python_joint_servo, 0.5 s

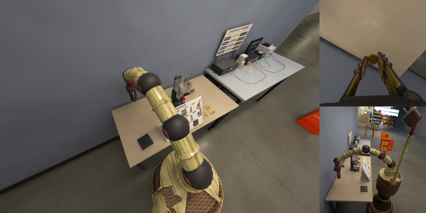R joints -16 54 7 63 0 56 -31, 773 214 900, 0 1 -100, -72 69 0, 31. Torso joints 236. Base. Camera 50 174 1717, 55 -17 -82, -29 -96 0
arm.servo_j([-0.277, 0.935, 0.122, 1.092, 0.007, 0.981, -0.533])
arm.gripper.move(0.031)
torso.move(0.236)
base.move(0.000, 0.000, 0.000)

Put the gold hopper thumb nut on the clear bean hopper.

arm.servo_j([-0.129, 0.746, 0.123, 1.215, 0.007, 1.054, -1.157])
arm.gripper.move(0.000)
